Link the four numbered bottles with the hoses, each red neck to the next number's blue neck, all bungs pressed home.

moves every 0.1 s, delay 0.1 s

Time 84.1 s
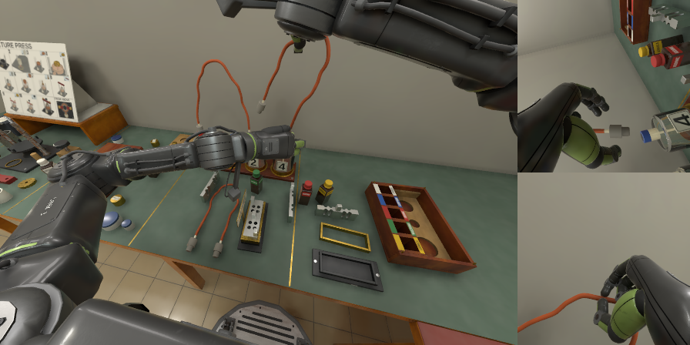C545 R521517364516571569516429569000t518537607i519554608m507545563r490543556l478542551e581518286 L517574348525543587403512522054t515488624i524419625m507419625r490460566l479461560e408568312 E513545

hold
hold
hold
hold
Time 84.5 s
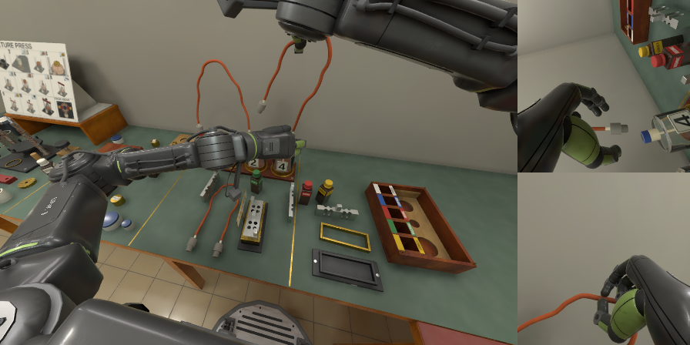C545 R522517364516571569516430569000t518537607i519554608m507545563r490543556l478542551e581518286 L518574349525543587403512522054t515488624i524419625m507419625r490460566l479461560e409568313 E513545

hold
hold
hold
hold
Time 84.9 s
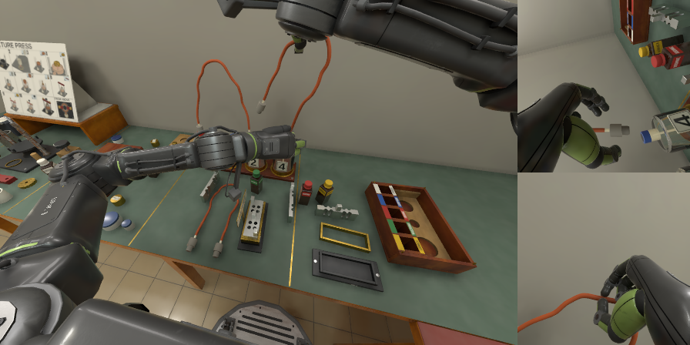C545 R522517364516571569516430569000t518537607i519554608m507545563r490543556l478542551e581518286 L518574349525543587403512522054t515488624i524419625m507419625r490460566l479461560e409568313 E513545

hold
hold
hold
hold
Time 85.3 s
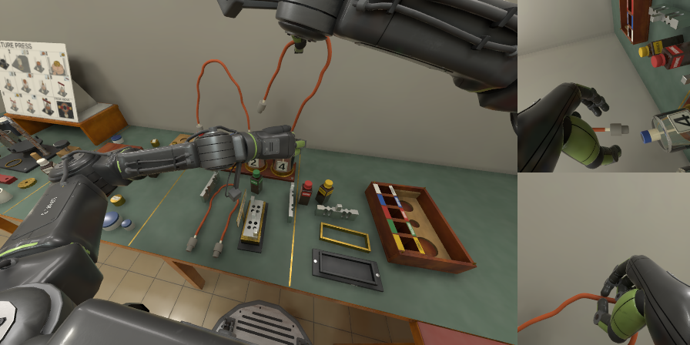C545 R522517364516571569516430569000t518537607i519554608m507545563r490543556l478542551e581518286 L518574349525543587403512522054t515488624i524419625m507419625r490460566l479461560e409568313 E513545

hold
hold
hold
hold
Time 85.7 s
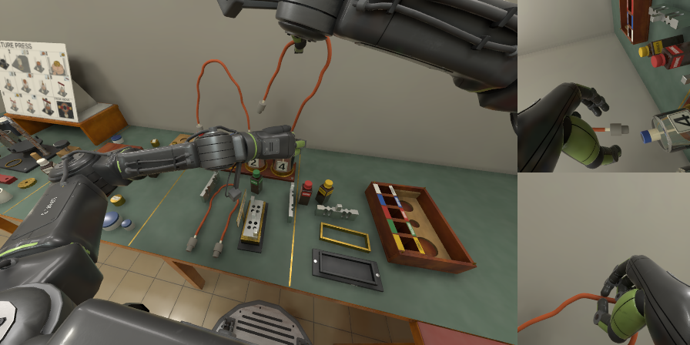C545 R522517364516571569516430569000t518537607i519554608m507545563r490543556l478542551e581518286 L518574349525543587403512522054t515488624i524419625m507419625r490460566l479461560e409568313 E513545

hold
hold
hold
hold
